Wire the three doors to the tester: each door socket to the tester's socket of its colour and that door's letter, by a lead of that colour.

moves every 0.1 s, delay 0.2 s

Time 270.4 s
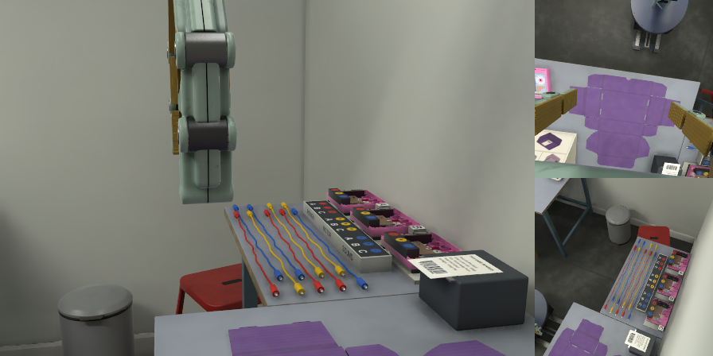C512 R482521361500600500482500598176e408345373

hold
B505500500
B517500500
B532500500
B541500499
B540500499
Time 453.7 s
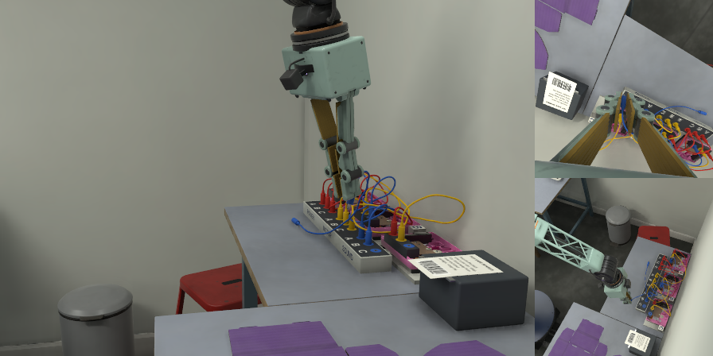C512 R533552481524596513454500589010e427399431

R527508509503510489500
R525509508502509490500
R523512508502508491500
R521516507502507492500
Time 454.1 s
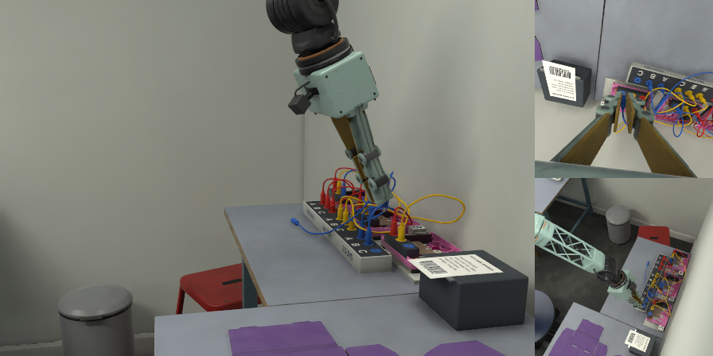C512 R546555486542590513471500596010e430402435

R518519506501506494500
R513519505501504496500
R507516502
R503509501500500498500
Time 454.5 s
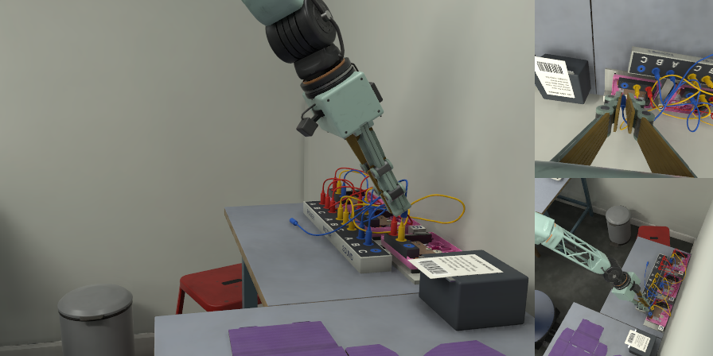C512 R555562489551585510481500598010e435408440

hold
R500500500
hold
hold
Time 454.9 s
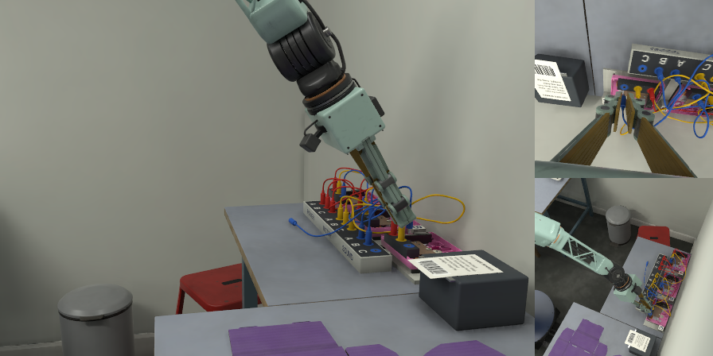C512 R556566489554584509483500598010e437411442

hold
R500504500
R500509500
R501513500
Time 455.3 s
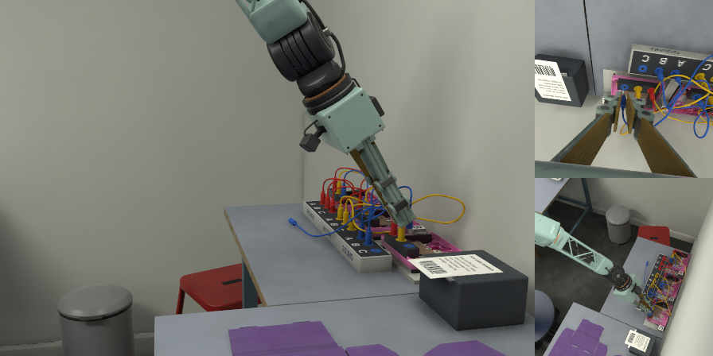C512 R556566489554584509483500598010e438411442

R501514500
R500512501
R500510501
R499509500
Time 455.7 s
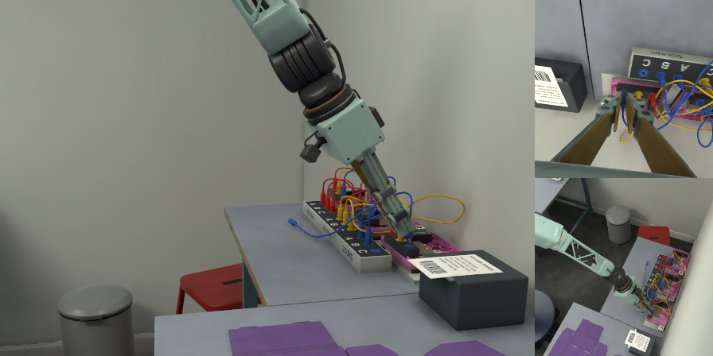C512 R557571489553584509483500599010e440414443

R500510500500499500500
R500510500
R500510500
R500509500
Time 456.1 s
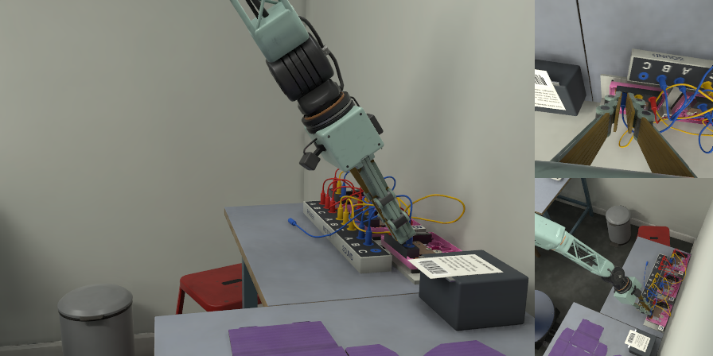C512 R557573489554583510482500598010e441415444

hold
hold
R499502500
R499499500
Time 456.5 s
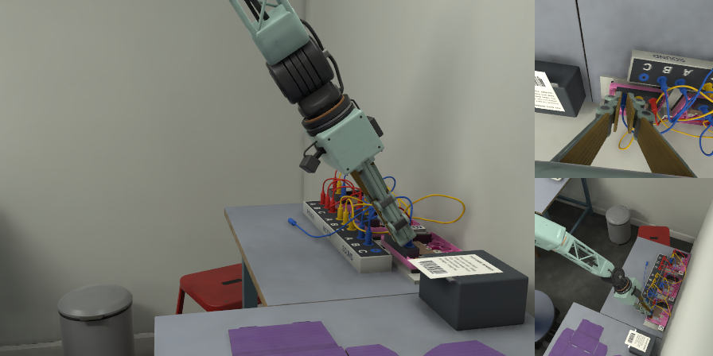C512 R557574489554583510482500598010e441416444

R499498500
hold
hold
R500498500500500500514
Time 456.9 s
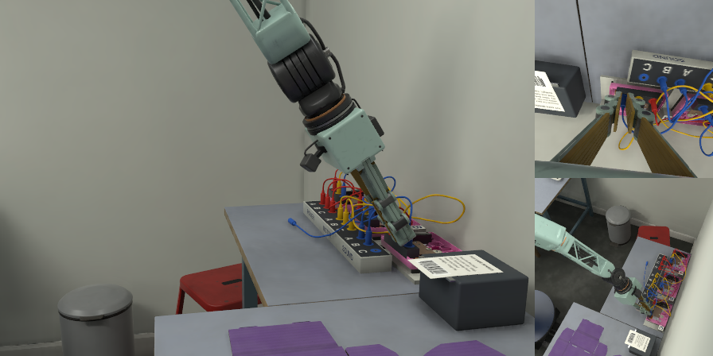C512 R557574489553584509482500598010e441415444

R500498500501500500509
hold
R499499500
hold
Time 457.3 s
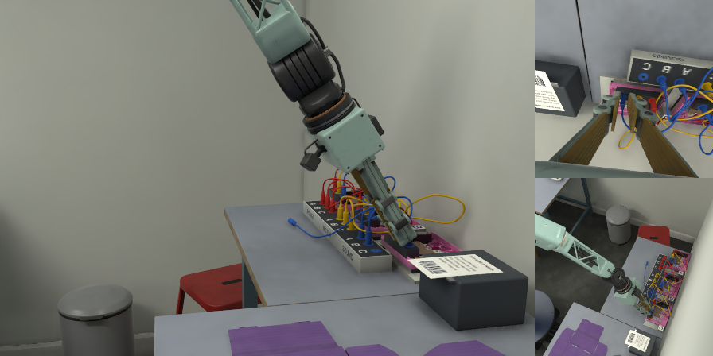C512 R557574489554584510482500598023e441415444

R500500500
hold
R498497499
R495492499
R489485501499502502500
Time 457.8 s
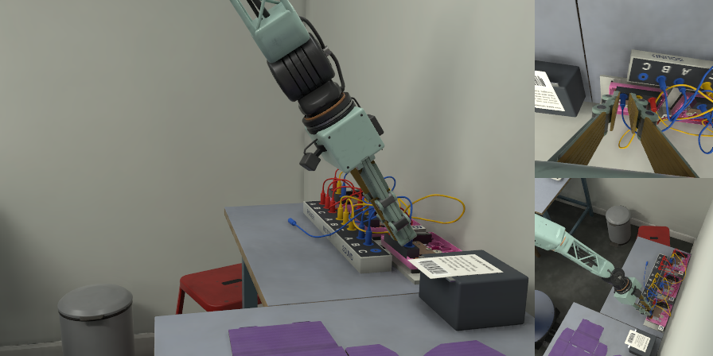C512 R556574489554584510482500598020e441415444

R483483504499505504500
R477484508499507507500
R475489510498509509500
R474491512498510510500
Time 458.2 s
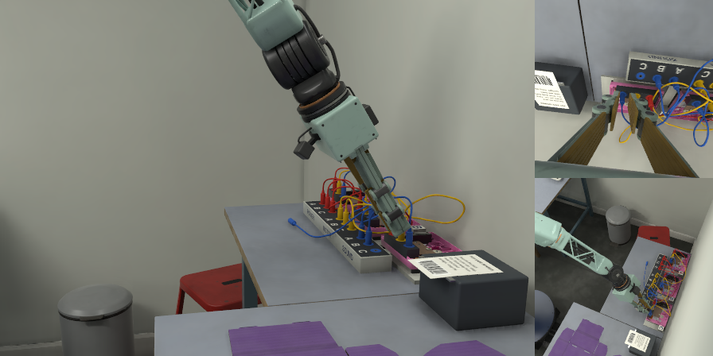C512 R552569490552585508485500599020e437411444

R468493517499514514500
R461493522500519518500
R456495529502522523500
R458497533504523525500
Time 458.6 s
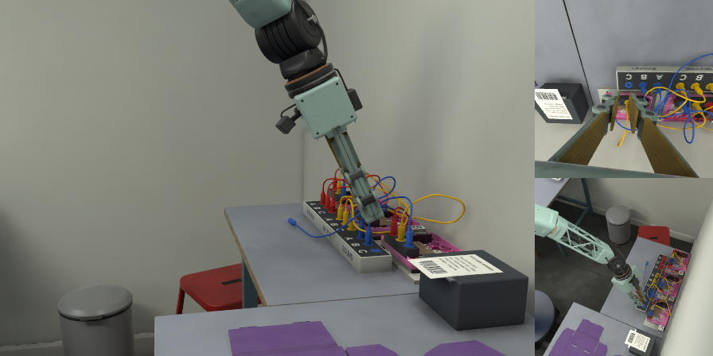C512 R542564494541591500500500600020e432409448

R466500536506524526500
R476503540509524527500
R485505542512523526500
R491506542515523525500
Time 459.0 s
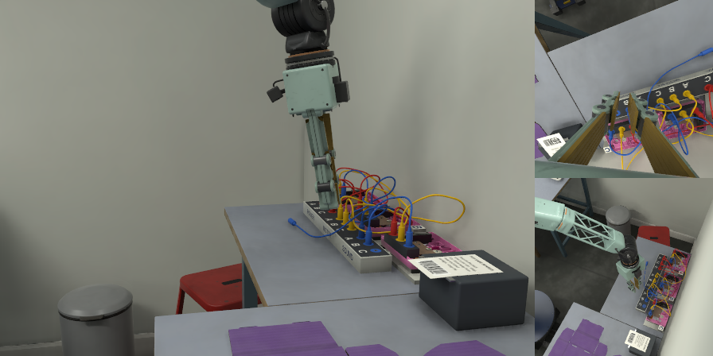C512 R525562507511599497532500595020e434414454

R492508543517523524500
R494509541519524523500
R493509540521524521500
R493508539524524519500
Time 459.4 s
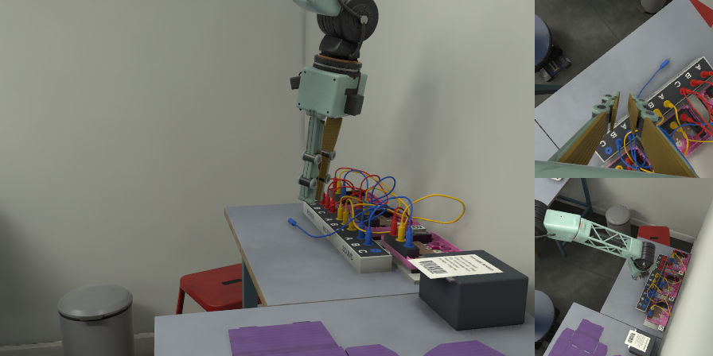C512 R520564524481597514562501579020e447428457

R492511538525523516500
R493514535525522514500
R493517533524521512500
R494520531523520510500
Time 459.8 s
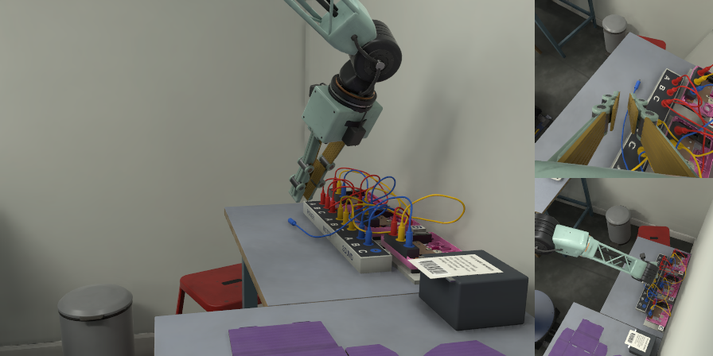C512 R517568541468582548583501555020e456436453

R495521527521517508500
R497519520516513505500
R499513512511509503500
R499506505506505501500
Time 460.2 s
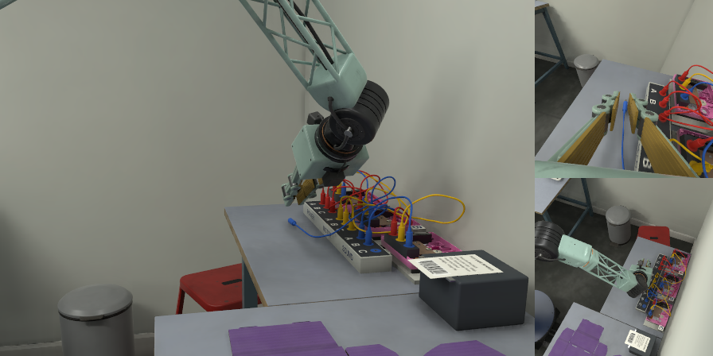C512 R514574553473562574594501534020e461442452

hold
hold
hold
R500506501
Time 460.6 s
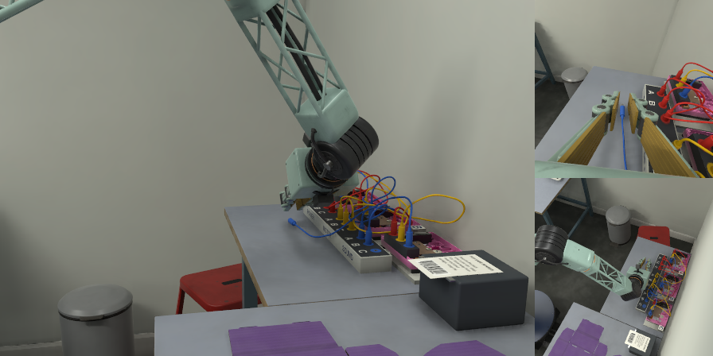C512 R514579557479550584597500524020e463446452

R500513502
R501519502501500500500
R501520501
R501516500
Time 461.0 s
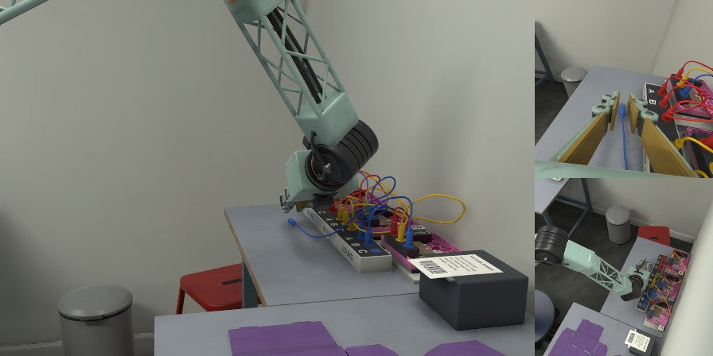C512 R514581558479551584597500524020e464447453

R500510500
R500504500
hold
hold
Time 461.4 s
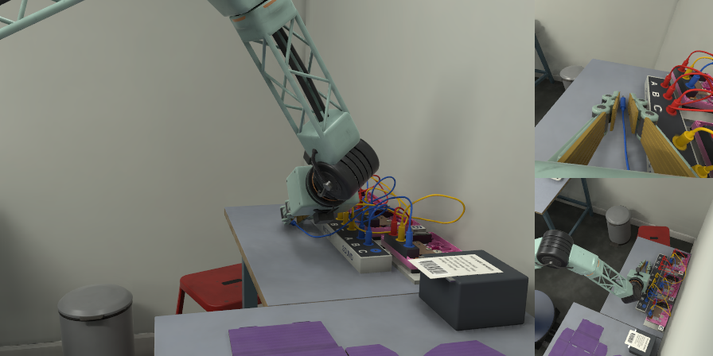C512 R514587558479549584597500524020e467453454

R500501500499500500490
R500501500500500500490
R500501500500500500490
R500501500500500500484
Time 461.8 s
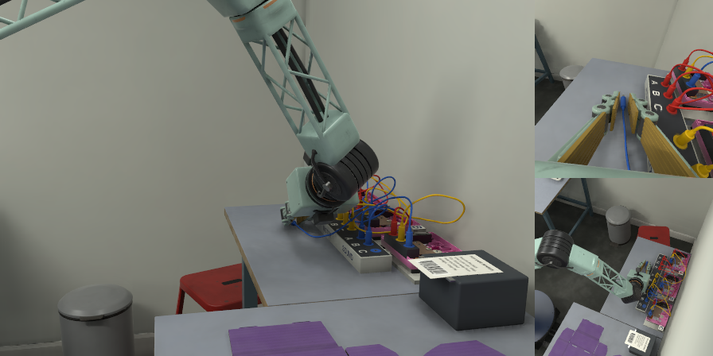C512 R514588558479550584597500524019e466453454

hold
hold
hold
hold
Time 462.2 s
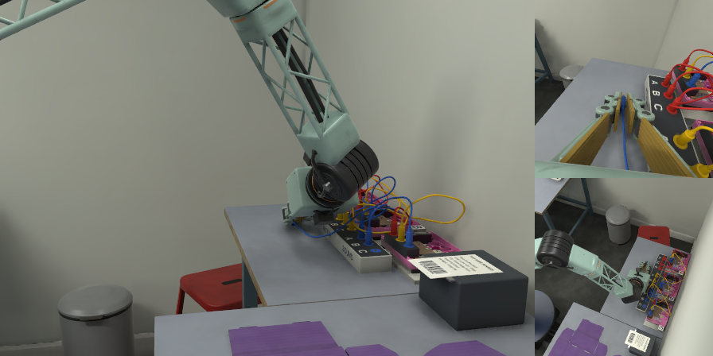C512 R514588558479550584597500524010e467453454

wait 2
R500496500
R500491499
R501481497497497499500
R501472494493494498500
R501463491488489496500
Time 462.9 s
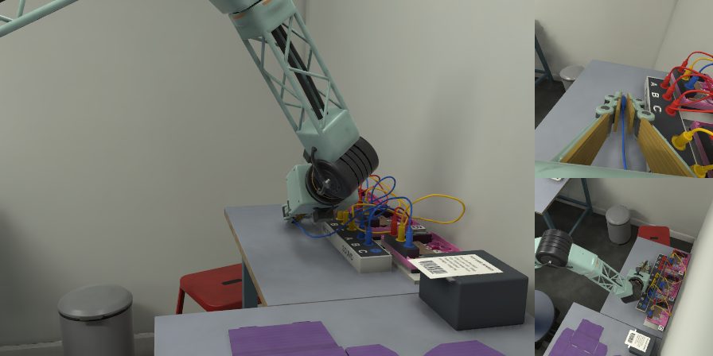C512 R514586557479550584597500524010e466452454

R501458488484485494500
R501457486481482492500
R501457485480481491500
R502461482479480489500
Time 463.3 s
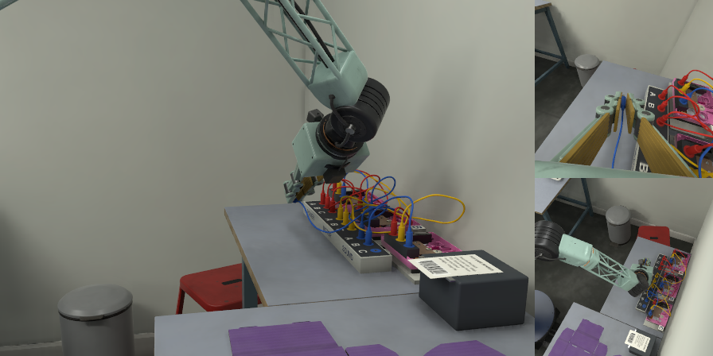C512 R514571553471564571592499539010e460441452

R504464478479478487500
R508471472480477485500
R512478466481476483500
R516487461482476482500
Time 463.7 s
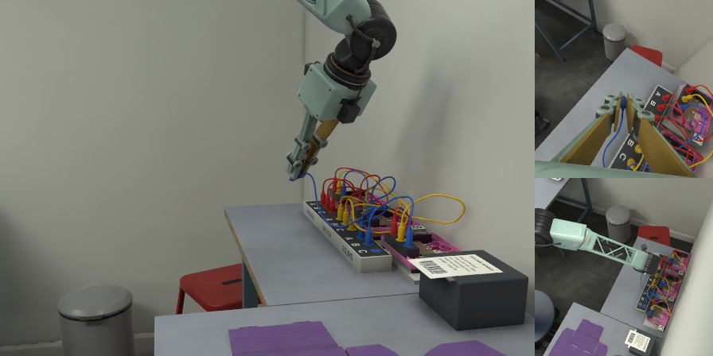C512 R515557547467583545580499561010e452433456

R518493457483476481500
R519495455485476479500
R519495453487476477500
R519496452489476476500
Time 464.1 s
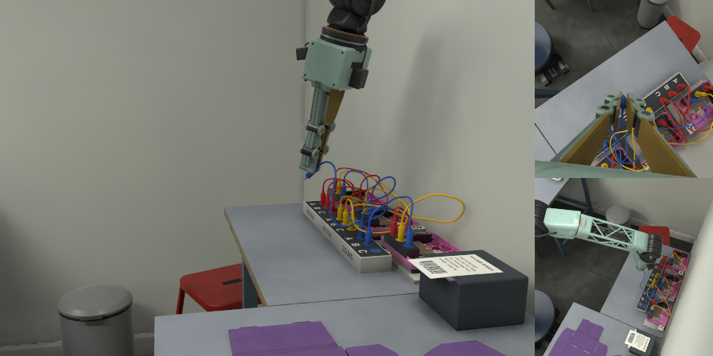C512 R522550529481597513551499586010e446428458

R519497451490476475500
R521501454492477475500
R522506459495477474500
R523516468497479476500
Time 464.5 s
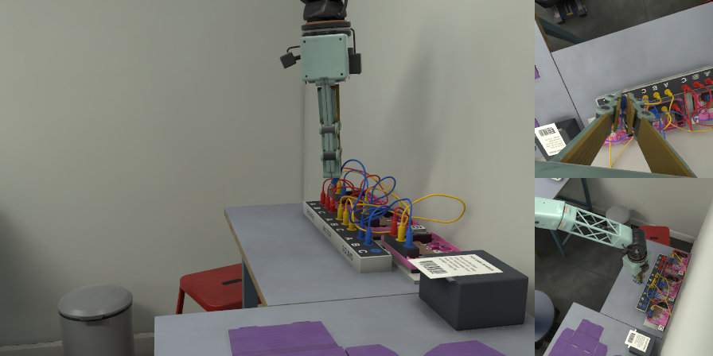C512 R530549509511599499519499598010e434414453

R521524478499482479500
R520530486500486483500
R515532492500490488500
R511531496501493491500
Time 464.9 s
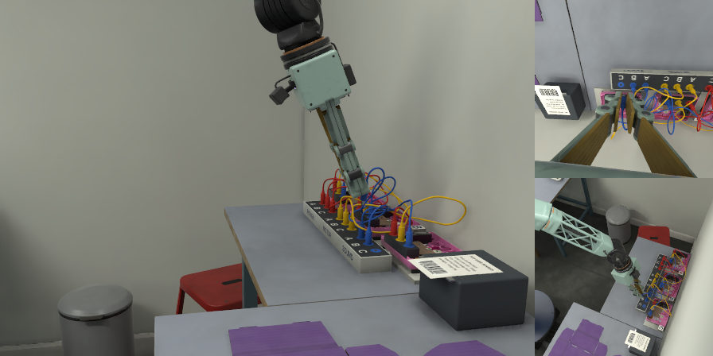C512 R539556497540592504491500600010e427405446

R506528499501495495500
R503521499
R500512500
hold
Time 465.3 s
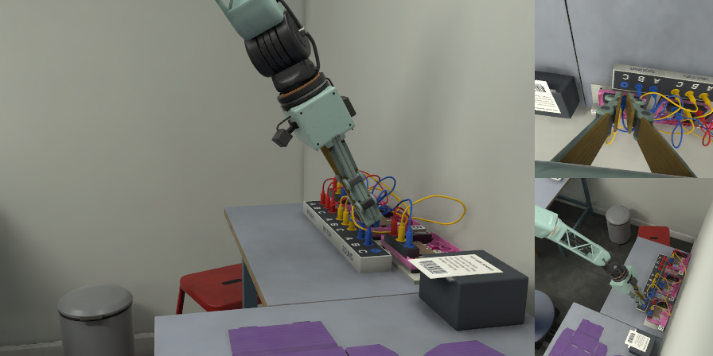C512 R543568496549587509482500598010e432408446

hold
hold
R500505499
R500509499500500499500
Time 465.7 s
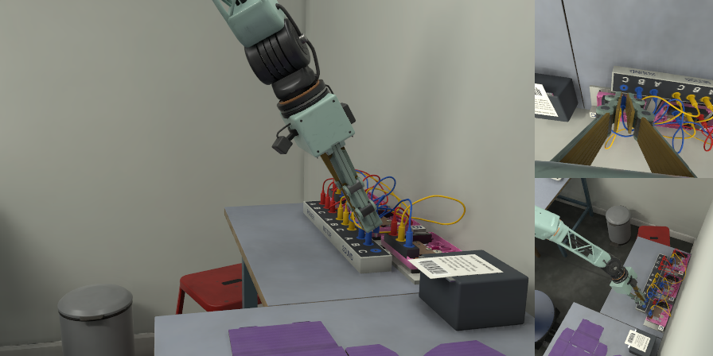C512 R543570496549587509482500598010e433410447

R500513499
R500514499500501499500
R500513499
R500512499
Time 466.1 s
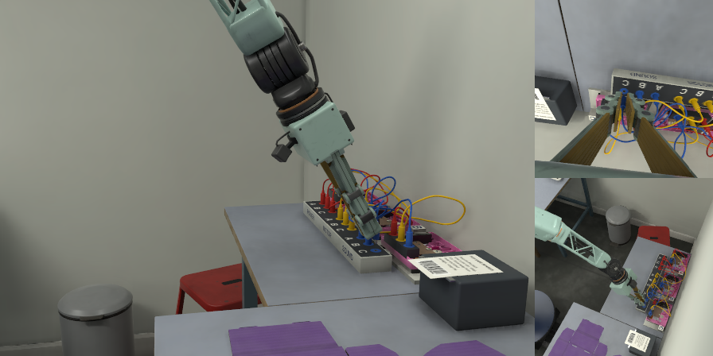C512 R543574495549586509482500598010e435411448

R500509500
R500510499
R500510499
R500510499
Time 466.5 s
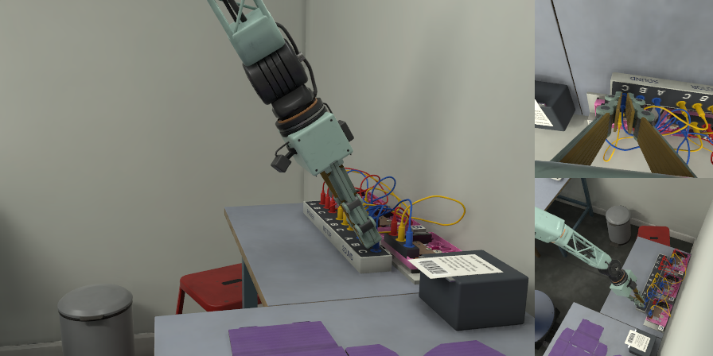C512 R543578495550586509483500598010e437414449

hold
hold
R500502499
R500499499
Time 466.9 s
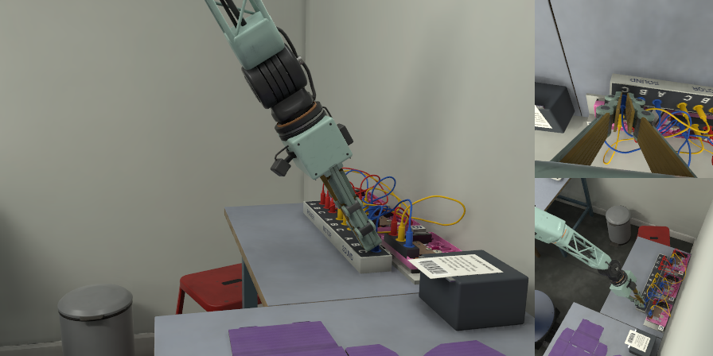C512 R543579495550586509482500598010e437414450

hold
hold
hold
R500498500500500500514
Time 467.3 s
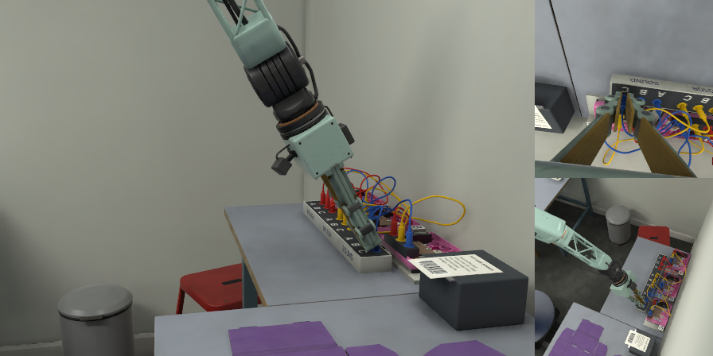C512 R543579495550586509482500598010e437414449

R500499500500500500510
hold
hold
R499498499
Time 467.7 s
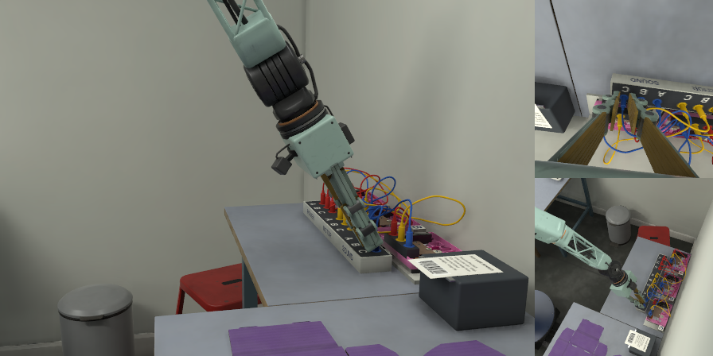C512 R543579495550586509482500598024e437414449

R497495499
R493489499
R488482498500500501500
R484476496499500503500
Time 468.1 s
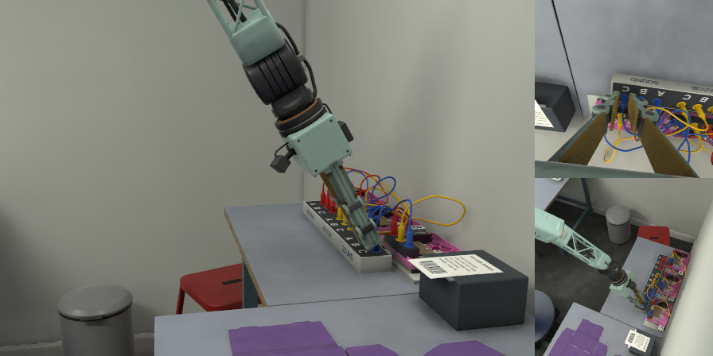C512 R542577495550586509482500598020e437413449

R481475496499500505500
R479476496499500506500
R476475496498500507500
R472472495498500509500
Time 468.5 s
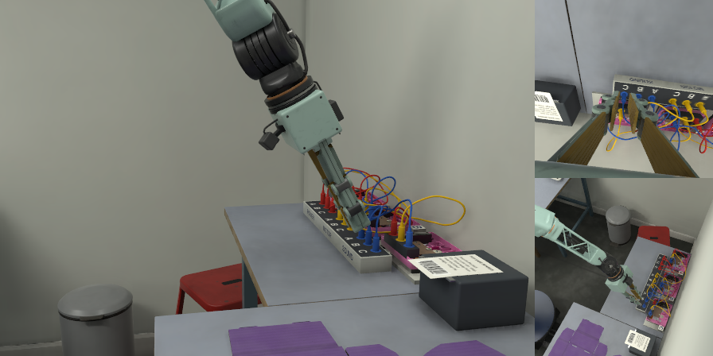C512 R536568494546588508482500598020e430407446

R469470495498500511500
R469469495498500511500
R470470496498500511500
R476477497498500510500
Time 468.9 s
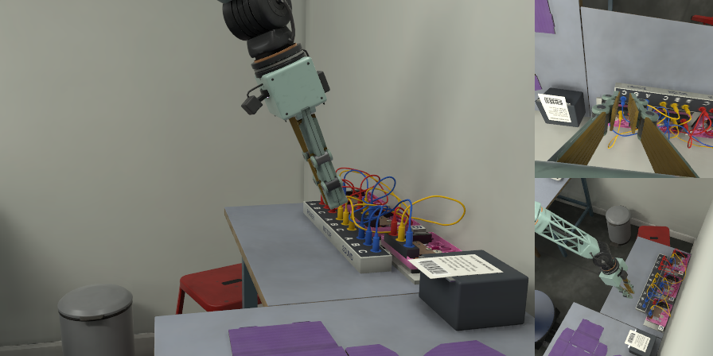C512 R525556491537593506483500598020e421398441

R484485498498500508500
R492494500
hold
hold
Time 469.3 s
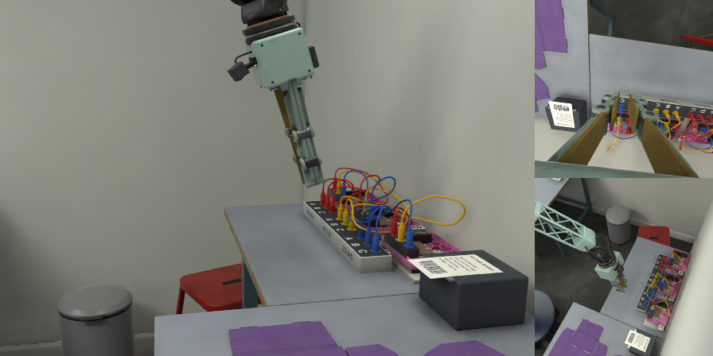C512 R516547490527596504483500598020e414393437

R501501500
hold
hold
hold
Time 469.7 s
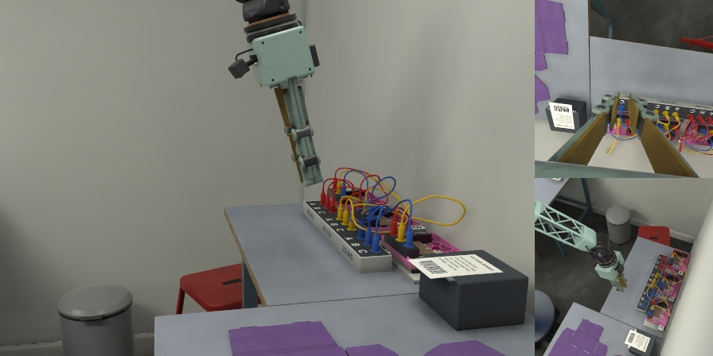C512 R516547490526596504483501598020e414393438

hold
hold
hold
hold
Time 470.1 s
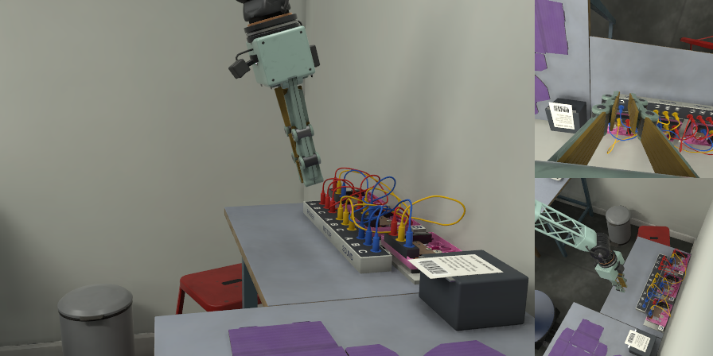C512 R516547490526596504483501598020e415393438

hold
hold
hold
hold
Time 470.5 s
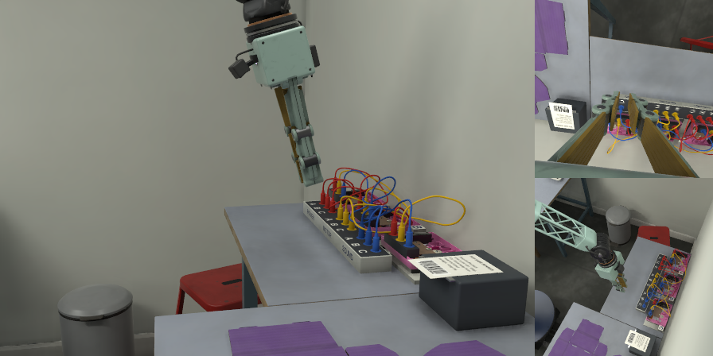C512 R516547490526596504483501598020e415393438

done
